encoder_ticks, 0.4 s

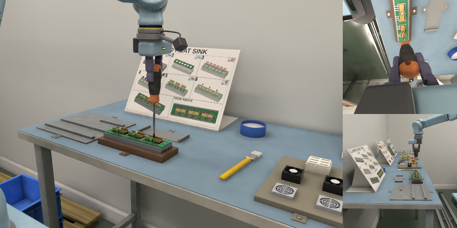R joints 47 10 24 96 -30 88 -144, 443 -191 213, 1 0 -100, 99 11 1, 31. Torso joints 356. Base. Camera -156 -639 335, 81 52 -28, 54 -84 2
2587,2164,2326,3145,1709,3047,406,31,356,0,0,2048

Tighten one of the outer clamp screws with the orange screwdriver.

2533,2155,2276,3160,1725,3034,840,22,356,0,0,2048
